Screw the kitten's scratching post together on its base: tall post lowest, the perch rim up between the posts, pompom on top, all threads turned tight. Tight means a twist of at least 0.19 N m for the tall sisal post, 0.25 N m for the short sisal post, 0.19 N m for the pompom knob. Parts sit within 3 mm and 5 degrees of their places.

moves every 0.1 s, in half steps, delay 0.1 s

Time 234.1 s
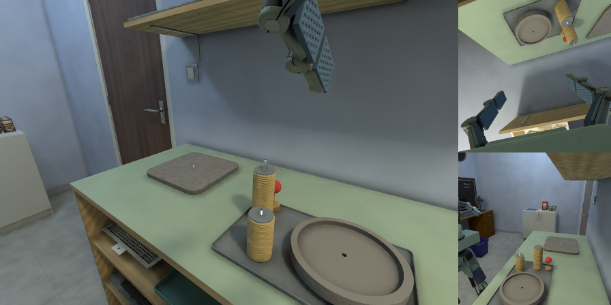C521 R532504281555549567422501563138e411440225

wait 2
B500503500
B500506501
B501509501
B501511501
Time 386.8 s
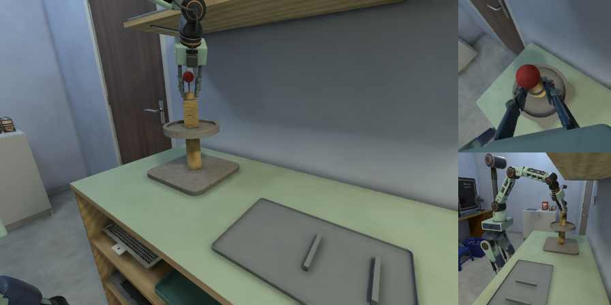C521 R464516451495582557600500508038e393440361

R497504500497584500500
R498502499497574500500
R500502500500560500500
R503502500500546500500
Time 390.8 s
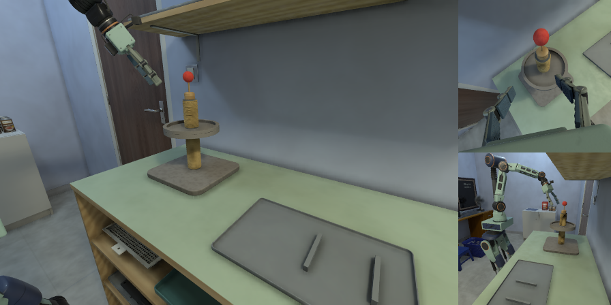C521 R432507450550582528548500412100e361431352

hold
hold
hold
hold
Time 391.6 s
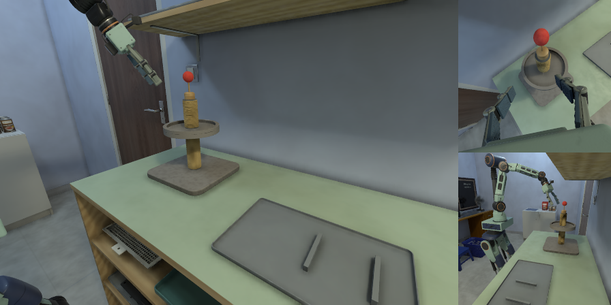C521 R432507449550582528548500412100e361431352

done
